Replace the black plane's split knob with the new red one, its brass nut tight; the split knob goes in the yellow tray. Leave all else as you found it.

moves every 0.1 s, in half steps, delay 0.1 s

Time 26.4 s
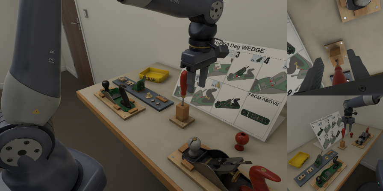C531 R538572372500600500416500446045e469480337

R486500465500536500500
R489498465500536500497
R490500466500536500500
R488500466500536500500
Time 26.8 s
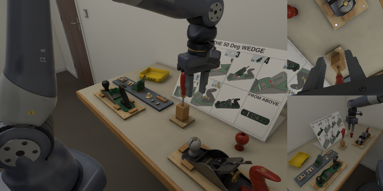C531 R536572365500600501404500471037e465477334

R489502468499536501500
R491504469499536501495
R492508471500536500500
R492510471500536500500
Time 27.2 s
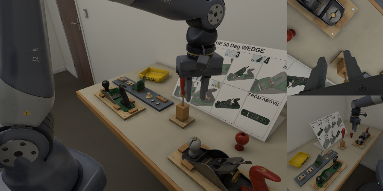C531 R533573358500600500400500498032e463476331

R493512472500536500500
R493516472500536500496
R493520472500536500500
R495522473499536501497
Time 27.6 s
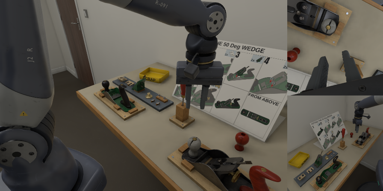C531 R532576352500600501403500526028e462476329

R496526475499536501500
R498530476500536500500
R499534477499536499500
R499534480499534499496
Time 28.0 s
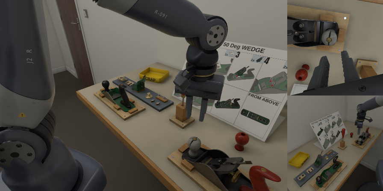C531 R531582346500600500414500551025e465476328

R499534480500532500500
R498528484500528500500
R500518489500520500500
R498510493500512500500
